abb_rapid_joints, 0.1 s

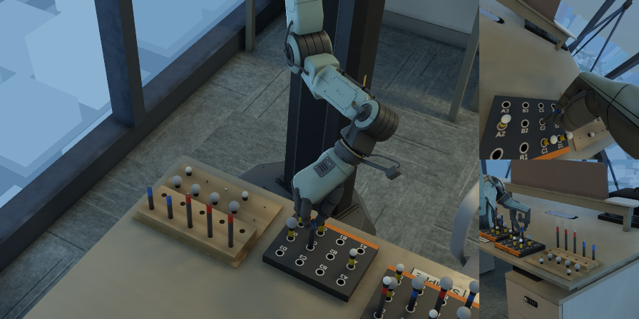R joints -69 16 89 -41 -97 75, 395 439 111, 6 -2 -100, 96 -25 7, 0, tips 19 42 149, 22 67 150, 8 54 76, -14 52 67. Torso joints 696. Camera 1146 1079 1204, -47 -56 -68, -76 64 0
MoveAbsJ [-68.8,16.1,88.8,-41.0,-97.3,75.3], vmax, fine, tool0;
g_MoveTo 0.0;
Set_thumb [19.3,41.7,148.6];
Set_index [21.7,67.2,150.3];
Set_middle [8.1,53.8,76.2];
Set_ring [-13.6,52.1,67.3];
Set_torso [695.8];

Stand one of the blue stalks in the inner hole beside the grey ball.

MoveAbsJ [-68.7,16.1,88.4,-40.9,-96.8,75.6], vmax, fine, tool0;
Set_thumb [20.3,51.7,145.8];
Set_index [23.2,57.6,147.3];
Set_middle [8.1,52.9,76.6];
Set_ring [-13.6,52.2,67.3];
